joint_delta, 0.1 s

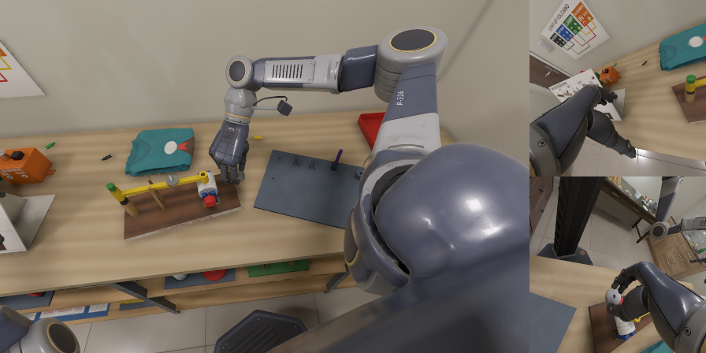R joints 48 95 -105 80 136 -81 -101, 435 -197 193, 0 1 -100, -55 84 1, 25, tips 15 24 125, 24 65 125, 6 63 125, -10 43 56, -22 42 51. L joints 11 47 -1 93 7 -104 -6, 572 264 259, 0 0 -100, -100 0 0, 96, tips 15 12 123, 21 -106 124, 4 -106 125, -13 -107 122, -28 -104 102. Torso joints 622. Base. Camera 95 -43 675, 49 -34 -80, -57 -82 0

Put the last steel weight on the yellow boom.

R410512514423528499540485t501512498i499494499m500495498r500500500l500500500 L500499500500500500500500 B500500500
